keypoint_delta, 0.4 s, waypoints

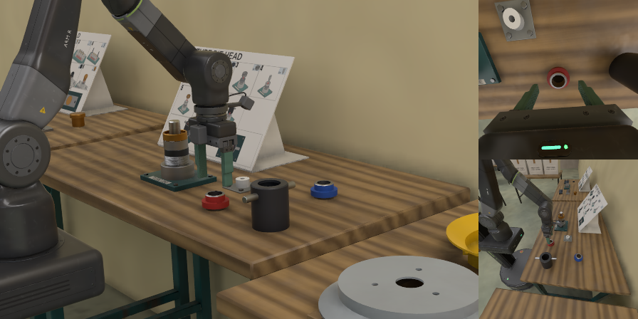R -72 454 1606, 0 100 0, 61 0 -80, 80. Base. Camera 523, -1 25 97, 100 4 0

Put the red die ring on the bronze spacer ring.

R499548500502501499501500499 B500500500
